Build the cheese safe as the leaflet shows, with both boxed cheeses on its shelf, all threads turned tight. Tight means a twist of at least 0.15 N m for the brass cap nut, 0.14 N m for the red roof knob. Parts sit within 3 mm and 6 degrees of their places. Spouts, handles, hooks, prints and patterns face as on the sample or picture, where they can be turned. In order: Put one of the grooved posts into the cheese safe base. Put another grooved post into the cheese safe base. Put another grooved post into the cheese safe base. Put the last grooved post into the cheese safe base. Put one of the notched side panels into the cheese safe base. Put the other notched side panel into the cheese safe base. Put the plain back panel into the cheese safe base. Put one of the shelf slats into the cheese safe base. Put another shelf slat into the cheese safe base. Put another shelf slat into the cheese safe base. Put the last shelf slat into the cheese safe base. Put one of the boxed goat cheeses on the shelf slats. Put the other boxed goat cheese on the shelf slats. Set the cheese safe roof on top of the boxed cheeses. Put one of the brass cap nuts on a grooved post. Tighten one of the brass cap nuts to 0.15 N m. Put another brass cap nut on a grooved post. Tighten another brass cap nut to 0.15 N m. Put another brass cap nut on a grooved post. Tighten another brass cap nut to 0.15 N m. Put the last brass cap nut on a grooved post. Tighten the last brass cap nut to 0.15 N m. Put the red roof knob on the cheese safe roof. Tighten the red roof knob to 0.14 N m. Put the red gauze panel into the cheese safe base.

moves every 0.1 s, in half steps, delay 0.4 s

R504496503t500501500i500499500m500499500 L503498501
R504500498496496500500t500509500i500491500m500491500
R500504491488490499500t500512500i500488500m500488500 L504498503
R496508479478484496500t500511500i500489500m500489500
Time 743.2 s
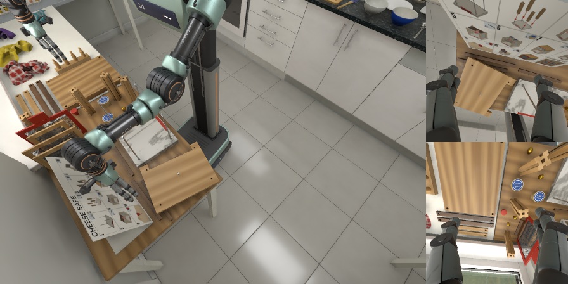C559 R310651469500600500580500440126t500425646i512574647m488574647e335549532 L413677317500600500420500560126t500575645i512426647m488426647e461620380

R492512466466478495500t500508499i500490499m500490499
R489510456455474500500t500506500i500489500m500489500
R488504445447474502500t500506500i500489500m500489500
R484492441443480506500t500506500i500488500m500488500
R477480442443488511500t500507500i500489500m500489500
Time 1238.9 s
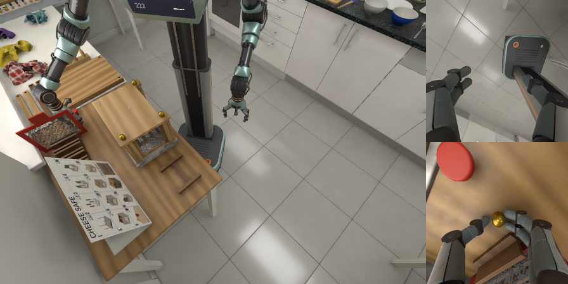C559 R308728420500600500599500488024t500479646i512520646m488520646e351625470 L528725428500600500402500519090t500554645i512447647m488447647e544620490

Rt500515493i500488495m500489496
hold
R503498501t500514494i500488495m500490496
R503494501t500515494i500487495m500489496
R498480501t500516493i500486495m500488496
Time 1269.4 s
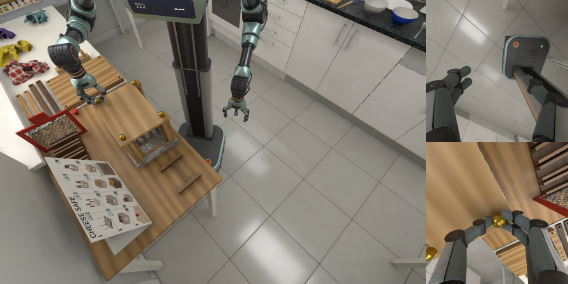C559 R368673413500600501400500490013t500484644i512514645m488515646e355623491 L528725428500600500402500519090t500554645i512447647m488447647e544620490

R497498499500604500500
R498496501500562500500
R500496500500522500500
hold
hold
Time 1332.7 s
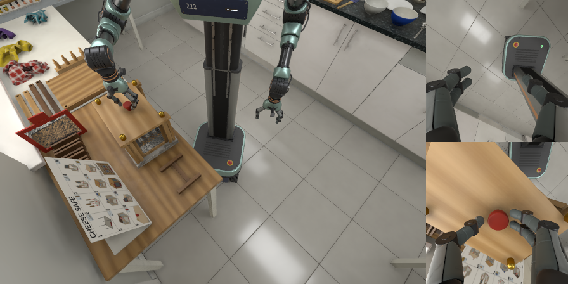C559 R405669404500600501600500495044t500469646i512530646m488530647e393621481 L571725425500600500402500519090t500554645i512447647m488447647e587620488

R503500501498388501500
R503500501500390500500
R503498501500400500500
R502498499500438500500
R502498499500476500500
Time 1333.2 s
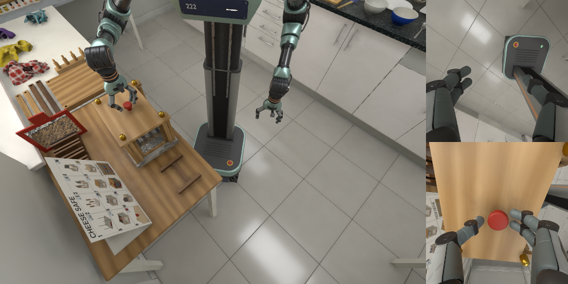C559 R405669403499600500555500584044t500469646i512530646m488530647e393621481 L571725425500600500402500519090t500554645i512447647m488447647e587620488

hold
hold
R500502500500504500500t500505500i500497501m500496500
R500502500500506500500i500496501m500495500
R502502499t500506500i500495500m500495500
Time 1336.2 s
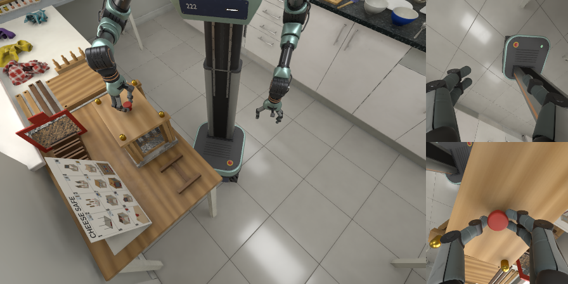C559 R405669404501600500458500409029t500477645i512522646m488523646e393621482 L571725425500600500402500519090t500554645i512447647m488447647e587620488

R500498500500610500500
R500498500500612500500
R500498500500610500500
R498496501500608500500t500509497i500494498m500493498
R498496501500610500500
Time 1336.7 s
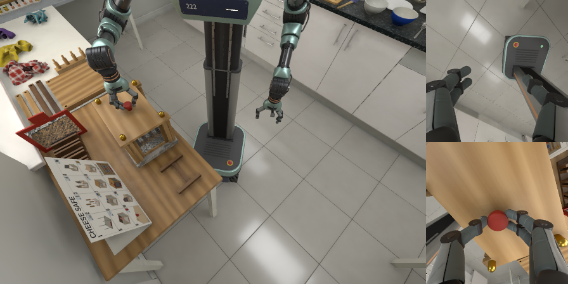C559 R406669403501600499400500491029t500477645i512522646m488523646e393621482 L571725425500600500402500519090t500554645i512447647m488447647e587620488

R500498500500604500500i500495498m500494498
R500498500500566500500i500495499
hold
Rt500510497i500494499m500492498
hold
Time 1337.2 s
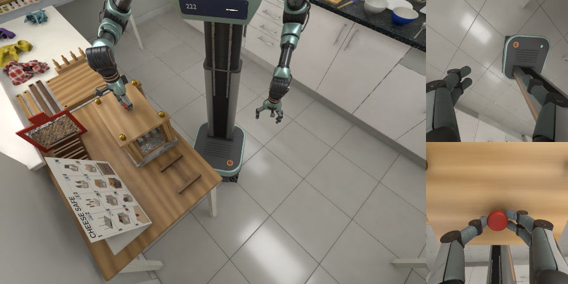C559 R405669403500600499441501581029t500477646i512522646m488523646e393622481 L571725425500600500402500519090t500554645i512447647m488447647e587620488

Rt500508498i500495499m500494499
R501496502500492500500t500503499i500498499m500498499
R501496502500478500500t500499500i500501500m500501500
R501496502500444500500t500498500i500502500m500502500
R503498501500410500500t500497500i500504500m500504500
R503498501500394500500t500496500i500505500m500505500
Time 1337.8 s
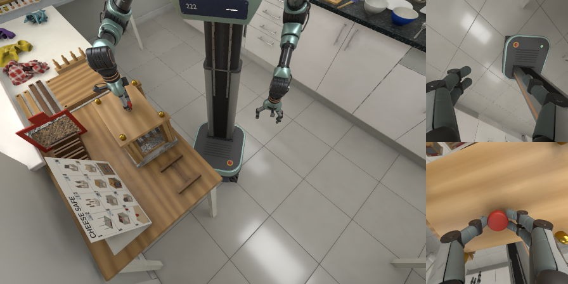C559 R405669403500600499457501590029t500477646i512522646m488523646e394622481 L571725425500600500402500519090t500554645i512447647m488447647e587620488

R501498502500392500500t500494500i500506500m500505500
R501498502500392500500t500496500
R501500502500390500500
R501500502500388500500
R501500502500392500500
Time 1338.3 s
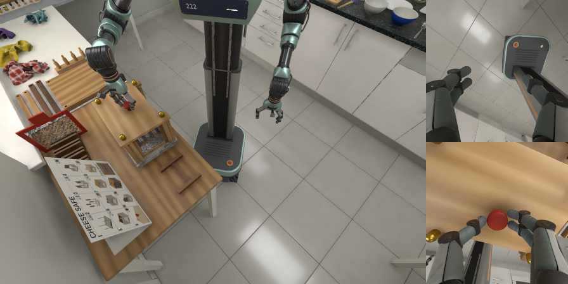C559 R405669403500600499409500541038t500472646i512526646m488527646e393622481 L571725425500600500402500519090t500554645i512447647m488447647e587620488

R501498502500392500500
R501498502500388500500
R500498500500392500500
R498498501500392500500
R498498501500392500500
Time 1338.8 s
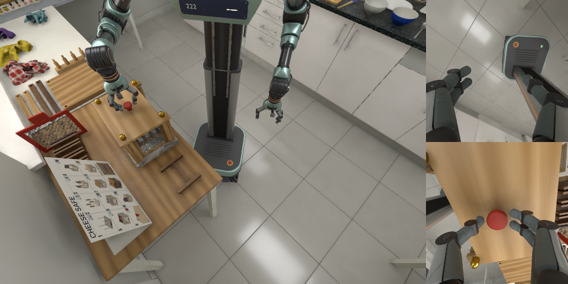C559 R405669404501600500418500443044t500469646i512530646m488530646e393621481 L571725425500600500402500519090t500554645i512447647m488447647e587620488

R500500500500390500500
R502500499500390500500
R500498500500390500500
R500498500500392500500
R500498500500390500500
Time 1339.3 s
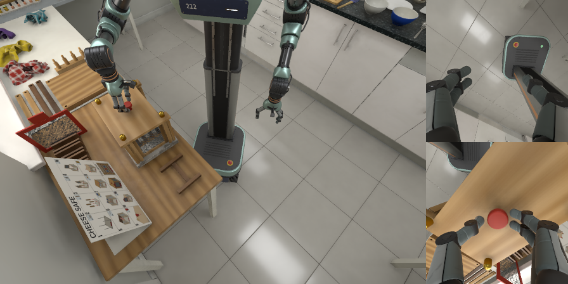C559 R405669404501600500507500400044t500469646i512530646m488530646e392621481 L571725425500600500402500519090t500554645i512447647m488447647e587620488

R500498500500392500500
R500498500500390500500
R502500499500390500500
R502500499500392500500
R502498499500392500500
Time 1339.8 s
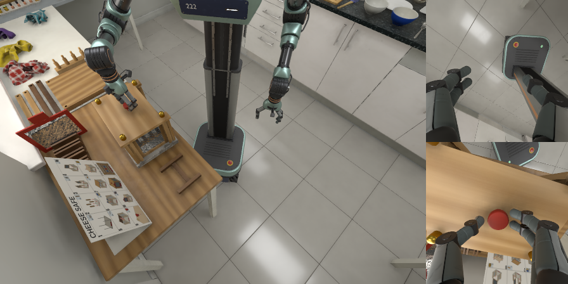C559 R405669404500600501589500455044t500469646i512530646m488530646e393622481 L571725425500600500402500519090t500554645i512447647m488447647e587620488

R502498499500390500500
R502498499500390500500
R502500499500392500500
R503500501500390500500
R503498501500400500500
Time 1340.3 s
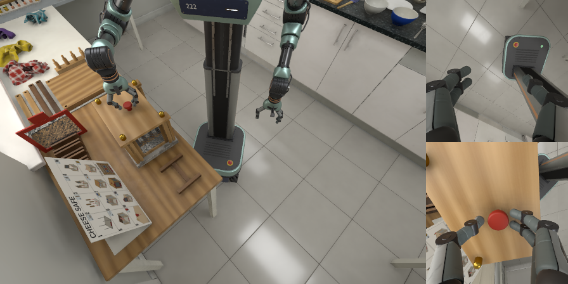C559 R405669403499600501584500554044t500469646i512530646m488530646e394622480 L571725425500600500402500519090t500554645i512447647m488447647e587620488

R501498502500436500500
hold
hold
R502498499500500500500
hold
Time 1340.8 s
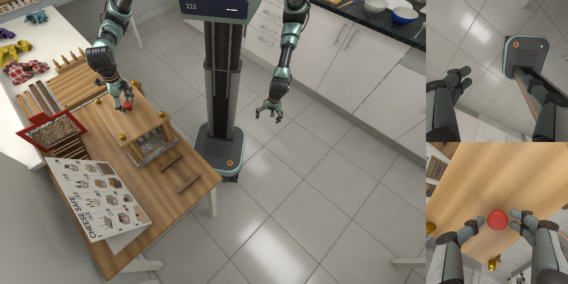C559 R405669403499600500504500600044t500469646i512530646m488530646e394623481 L571725425500600500402500519090t500554645i512447647m488447647e587620488

hold
R500500500500504500500t500505500i500496500m500496500
R500500500500506500500t500506500i500495500m500495500
Rt500506500
Rt500505500i500495500m500495500
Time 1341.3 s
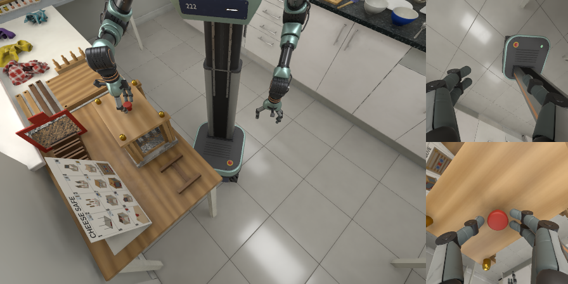C559 R405669403499600500500500600044t500469646i512530646m488530646e394623480 L571725425500600500402500519090t500554645i512447647m488447647e587620488

Rt500501499i500499500m500500501
R501500502500508500500t500507498i500495499m500495499
R500500500500546500500t500514495i500490497m500490497
R500500500500588500500t500519493i500487496m500486495
R501498502498606501500t500516494m500487496
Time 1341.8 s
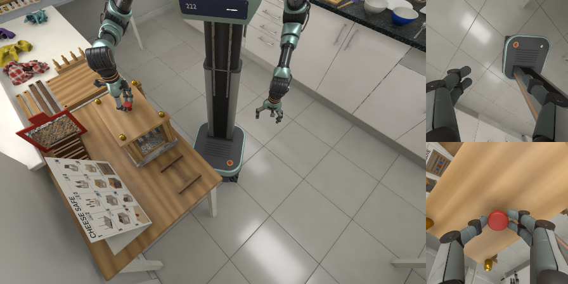C559 R405669403499600500502500600032t500476646i512524646m488525647e394623480 L571725425500600500402500519090t500554645i512447647m488447647e587620488

R501498502498608501500t500515495i500489497
R501498502500612500500t500514495i500490497m500488497
R502498499500458500500
Ri500492498
hold
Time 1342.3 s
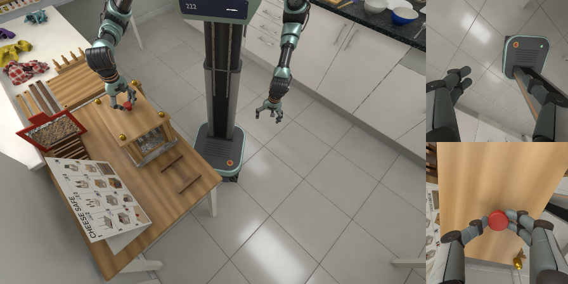C559 R405669403499600500562500579027t500478645i512522646m488524646e394623481 L571725425500600500402500519090t500554645i512447647m488447647e587620488

hold
hold
R502500499500492500500t500507498i500495499m500494499
R502500499499484498500t500501500i500499500m500499500
R502500499499482498500t500498500i500501500m500501500
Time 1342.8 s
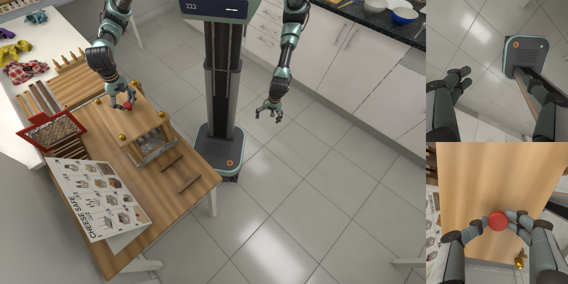C559 R405669403499600500555500583027t500478645i512521646m488523646e394622481 L571725425500600500402500519090t500554645i512447647m488447647e587620488

R503500501500484500500t500497500i500502500m500503500
R501500502500488500500t500497500i500503500m500504500
R500500500500488500500t500494500i500506500m500506500
R500498500500488500500t500494500m500504500
R500498500500488500500
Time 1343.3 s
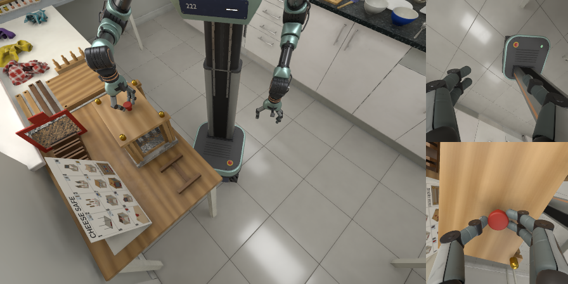C559 R405669403500600500547500588031t500476645i512524646m488524647e393622481 L571725425500600500402500519090t500554645i512447647m488447647e587620488

hold
hold
hold
R503498501500502500500t500508500i500492500m500491500
R503498501500506500500t500502500i500498500m500497500
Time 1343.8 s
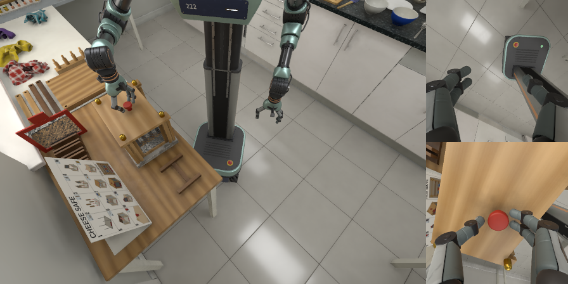C559 R405669403500600500537500593044t500469645i512529646m488530647e393622481 L571725425500600500402500519090t500554645i512447647m488447647e587620488

Rt500511497i500492498m500491498
Rt500504500i500495500m500495500
hold
Rt500502500i500499500m500497499
Rt500512496i500492498m500490497
R500500500500504500500t500521491i500485495m500483494
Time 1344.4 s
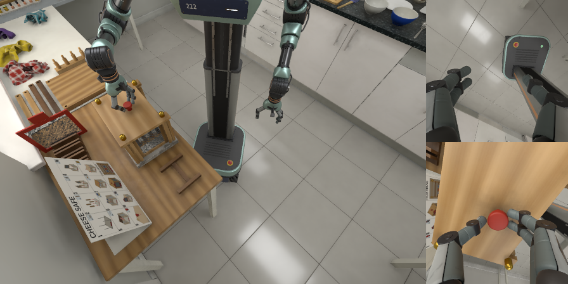C559 R405669403500600500539500592034t500474645i512525646m488525646e393622481 L571725425500600500402500519090t500554645i512447647m488447647e587620488

R500500500500526500500t500523490i500483494m500482493
R501500502500550500500t500524490i500482494m500480493
R501500502500562500500
R501500502500558500500
R500500500500538500500
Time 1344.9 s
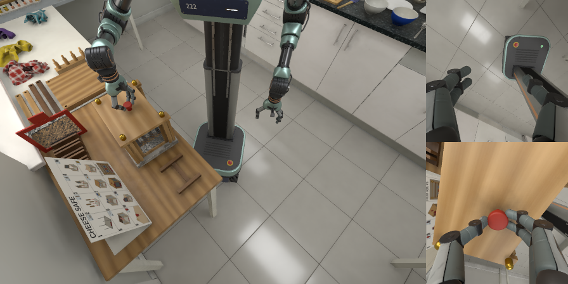C559 R405669403500600500542500591027t500478644i512522646m488522646e393622481 L571725425500600500402500519090t500554645i512447647m488447647e587620488

R502500499
hold
hold
R503500496500494500500t500512496i500493498m500489497
R503498496500486500500t500499500i500499500m500499500
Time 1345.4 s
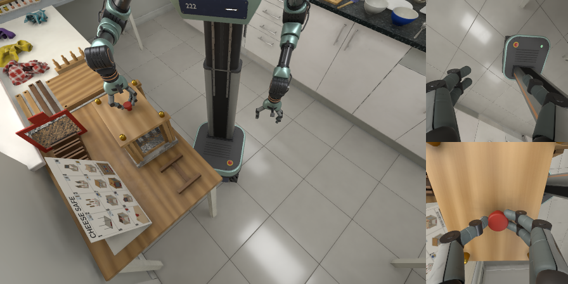C559 R404669404500600500576500565026t500478644i512519646m488523646e393621481 L571725426500600500402500519090t500554645i512447647m488447647e587620488

R504498498500482500500t500498500i500501500m500501500
R504500498500484500500t500497500i500502500m500503500
R503500496500490500500t500497500i500503500m500504500
Rt500492500i500510500m500508500
Rt500493501i500511500
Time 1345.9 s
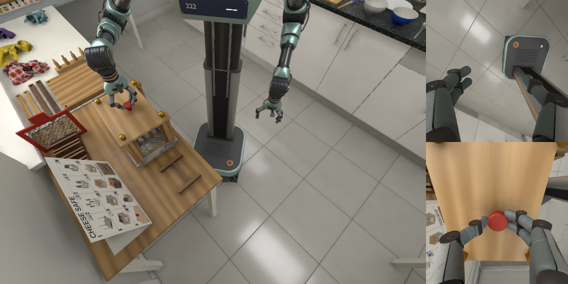C559 R404669404500600500572500570028t500477644i512520646m488524647e393621481 L571725426500600500402500519090t500554645i512447647m488447647e587620488

Ri500510500
R501496502t500497501i500504500
R501488502
R501478502i500499500
R500472500
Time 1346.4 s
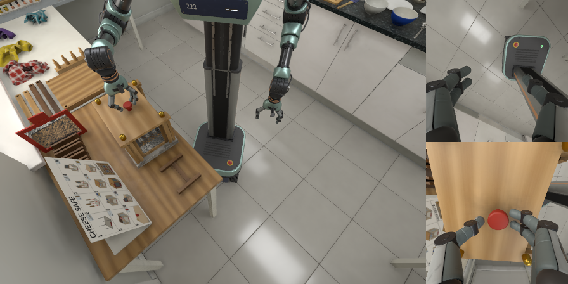C559 R405669403500600500567500574045t500469645i512531646m488531647e393622480 L571725425500600500402500519090t500554645i512447647m488447647e587620488

R503476501
R501486502
hold
R500498500
hold
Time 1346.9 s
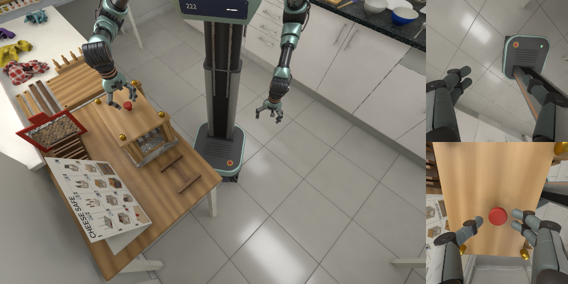C559 R405664403500600500567500574049t500467646i512533646m488532647e390619480 L571725425500600500402500519090t500554645i512447647m488447647e587620488

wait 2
R498488496496508502500t500509500i500492500m500492500
R493478490495518503500t500512500i500488500m500488500
R481480476493530504500t500511500i500488500m500488500
R467486461488542504500t500504499i500497500m500497500
R458494452486550503500t500512496i500491498m500491498
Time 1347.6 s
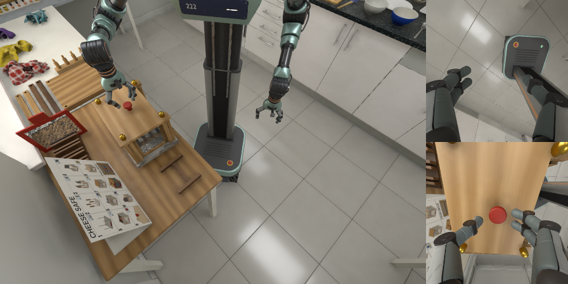C559 R405663403500600500567500574049t500467646i512532646m488532647e389618480 L571725425500600500402500519090t500554645i512447647m488447647e587620488

R455502447484554504500t500503499i500498499m500497499
R454508445483556502500t500509497i500493498m500492498
R454510445483556502500t500499501i500500501m500499500
R451514444480556501500t500496502i500502501m500502501
R454516445479556499500
